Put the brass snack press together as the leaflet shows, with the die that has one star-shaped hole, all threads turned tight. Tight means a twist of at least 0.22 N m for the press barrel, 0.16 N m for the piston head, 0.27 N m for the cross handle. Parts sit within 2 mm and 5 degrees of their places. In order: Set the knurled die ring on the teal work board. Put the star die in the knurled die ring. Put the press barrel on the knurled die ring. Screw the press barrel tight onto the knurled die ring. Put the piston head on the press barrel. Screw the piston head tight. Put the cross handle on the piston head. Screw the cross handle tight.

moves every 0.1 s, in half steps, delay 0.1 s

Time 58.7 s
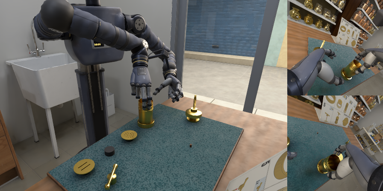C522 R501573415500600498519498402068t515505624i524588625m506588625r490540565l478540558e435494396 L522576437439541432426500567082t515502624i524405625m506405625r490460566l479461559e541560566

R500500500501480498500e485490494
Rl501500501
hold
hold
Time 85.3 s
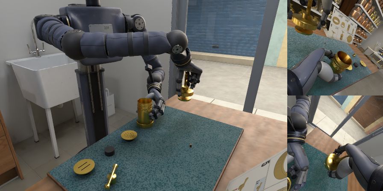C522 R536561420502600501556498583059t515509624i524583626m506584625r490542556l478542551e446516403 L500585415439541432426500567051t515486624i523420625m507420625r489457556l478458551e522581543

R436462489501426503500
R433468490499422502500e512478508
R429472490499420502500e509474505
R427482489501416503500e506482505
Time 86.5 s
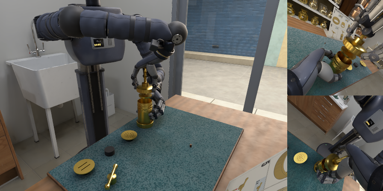C522 R500559415499600501414498550059t515509624i524583626m506584625r490542556l478542551e448500404 L500585415439541432426500567051t515486624i523420626m507420625r489457556l478458551e522581543

hold
hold
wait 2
R498500499
R497502496
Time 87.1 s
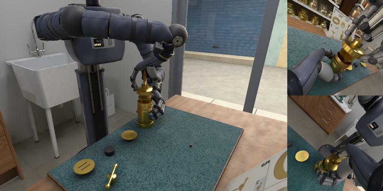C522 R500560415499600501412499547059t515509624i524583626m506584625r490542556l478542551e448500404 L500585415439541432426500567051t515486624i523420626m507420625r489457556l478458551e522581543

R497504496
R498506499
R500508500
R500508500
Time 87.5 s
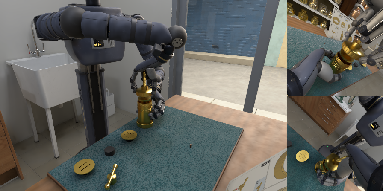C522 R499561415499600501412499547059t515509624i524583626m506584625r490542556l478542551e448501404 L500585415439541432426500567051t515486624i523420626m507420625r489457556l478458551e522581543

R499508502
R499508502
R500508500
R500510500
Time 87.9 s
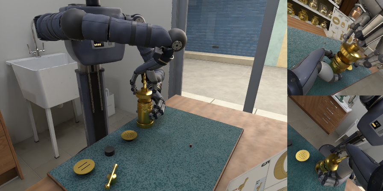C522 R499563415499600501412499547059t515509624i524583626m506584625r490542556l478542551e448503404 L500585415439541432426500567051t515486624i523420626m507420625r489457556l478458551e522581543

R500508500t500523497i499489499r499501500
R499508502
R499508502
R500508500
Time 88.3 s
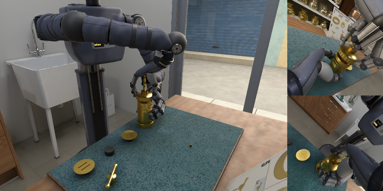C522 R499566415499600501412499547059t514509624i524583626m506584625r490543556l478542551e448504404 L500585415439541432426500567051t515486624i523420626m507420625r489457556l478458551e522581543

R500508500
R499508502
R499508502
R500508500
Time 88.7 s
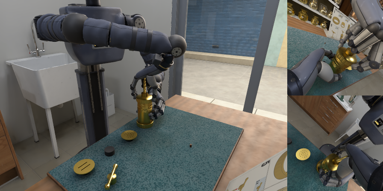C522 R499568415499600501412499547059t514509624i524583626m506584625r490543556l478542551e448506404 L500585415439541432426500567051t515486624i523420626m507420625r489457556l478458551e522581543

R500508500
R500508500
R499506502
hold
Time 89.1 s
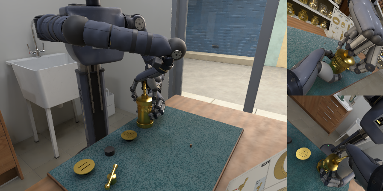C522 R499570415499600501412499547059t514509624i524583626m506584625r490543556l478542551e449507404 L500585415439541432426500567051t515486624i523420626m507420625r489457556l478458551e522581543

hold
hold
R500502500500516500500t502522498i499491499m500489498e496498495
R500502500500534500500t502521498m500490498
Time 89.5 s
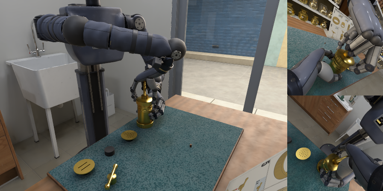C522 R499570415499600501414499551060t514509624i524583626m506584625r490543556l478542551e448506404 L500585416439541432426500567051t515486624i523420626m507420625r489457556l478458551e522580543

R498502499500556500500t502520498
R498502499500576500500t501519498e457506466
R498502499500594500500i499492499m500491498
R498502499500606500500e416500450
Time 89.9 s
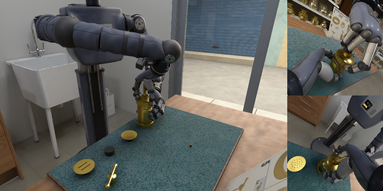C522 R499570415499600501452499588060t515508624i524583625m506584625r490543556l478542551e439508397 L500585416439541432426500567051t515486624i523420626m507420625r489457556l478458551e522581543

R499502497500610500500
R499500497500610500500e399492455
R498500499501610498500t502518499e398484463
R499500497501610498500
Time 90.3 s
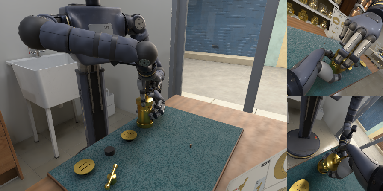C522 R499570415500600501532499595060t514509624i524584625m506584625r490543556l478542551e419506388 L500585416439541432426500567051t515486624i523420626m507420625r489457556l478458551e522581543

R499500497501602498500e425456484
R499502497499594497500
R498500499498574499500
R498500499501544498500e490450506
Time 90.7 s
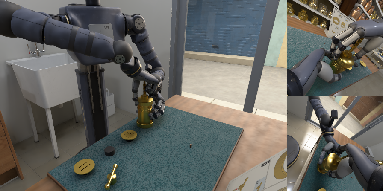C522 R499570415501600500584499554060t515509625i525584625m506584625r490543556l478542551e407494387 L500585415439541432426500567051t515486624i523420626m507420625r489457556l478458551e522581543

R499500497501524498500
R499500497500516500500
R498500499500514500500
R498500499498516499500
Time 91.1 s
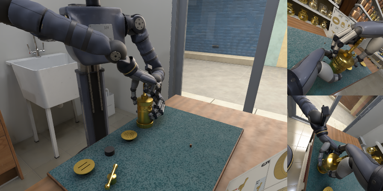C522 R499570415501600501591499541060t515509625i525584625m506584625r490543556l478542551e408488388 L500585415439541432426500567051t515486624i523420626m507420625r489457556l478458551e522581543

R498500499500516500500
R500500500500516500500
R500502500500516500500
R500500500500516500500e528450524
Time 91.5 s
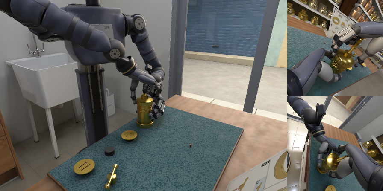C522 R499570415501600501596498529060t515509625i525584625m506584625r490543556l478542551e411480391 L500585415439541432426500567051t515486624i523420626m507420625r489457556l478458551e522581543

R500500500500516500500
R498500499498516499500
R499500497498518499500e535450536
R498502499500518500500e518478518
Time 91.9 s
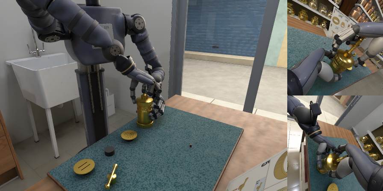C522 R499570415502600500599498517060t515509625i525584625m506584625r490543556l478542551e418468398 L500585415439540432426500567051t515486624i523420626m507420625r489457556l478458551e522580543

R497502501502526501500
R498502499502538501500
R497500496500546500500
R499500497500546500500
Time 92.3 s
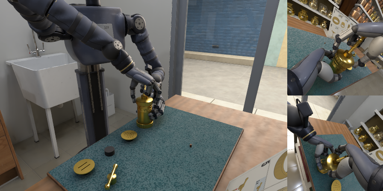C522 R499570415501600500600499492060t515510625i525584625m506585625r490543556l478542551e412478392 L500585415439541432426500567051t515486624i523420626m507420625r489457556l478458551e522580543

R500502500500550500500
R500500500500574500500e523536494
R499500497500598500500e556526509
R498500499500608500500e579518521
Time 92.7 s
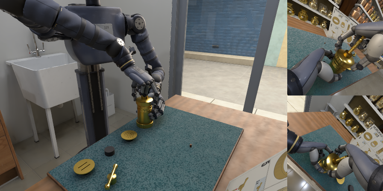C522 R499570415501600500582499442060t516509625i525584625m506585625r490543556l478542551e417485391 L500585415439541432426500567051t515486624i523420626m507420625r489457556l478458551e522581543

R500500500500610500500e592514532
R500500500497610501500
R498500499497610501500e587524540
R498500499500610500500
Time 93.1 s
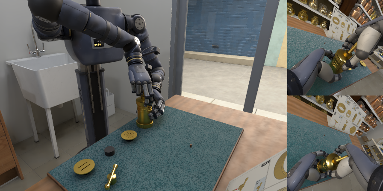C522 R499570415501600499512499401060t516509625i525584625m506584625r490543556l478542551e436489398 L500585415439541432426500567051t515486624i523420626m507420625r489457556l478458551e522581543

R498500499499608502500e564524537
R498500499499598502500e552520534
R500502500499584502500t499513499i498493500m500493499
R500502500499564502500t500504500i499498500m500498500e525520517 Lt503471494m499512498
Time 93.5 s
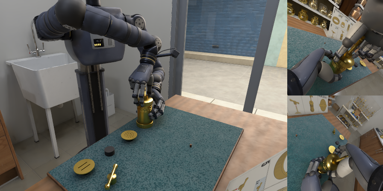C522 R499570415499600499442499418060t516509625i524584625m506584625r490543556l478542551e447495404 L500585415439541432426500567051t515486624i523420626m507420625r489457556l478458551e522581543

R498500499500540500500t500499500i500501500m500501500e518502514
R499500502500506500500t500498500i501502500m500502500e508478511
R500500500498474499500t500498500i500504500m500503500e498474504
R500498500500446500500t500497500i500504500m500504500
